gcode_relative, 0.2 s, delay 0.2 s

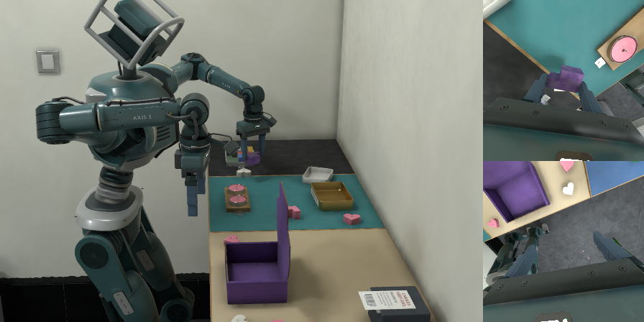R 292 -497 301, 0 0 -100, 0 -100 0, 110. L 359 350 100, 0 0 -100, -78 -63 0, 58. Base. Camera 511 -1891 929, -8 93 -36, 100 9 0

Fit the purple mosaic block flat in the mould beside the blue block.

T2 G91 G1 X-29.1 Y47.8 Z-0.9 A-0.1 B0.3 C18.4 S48.3
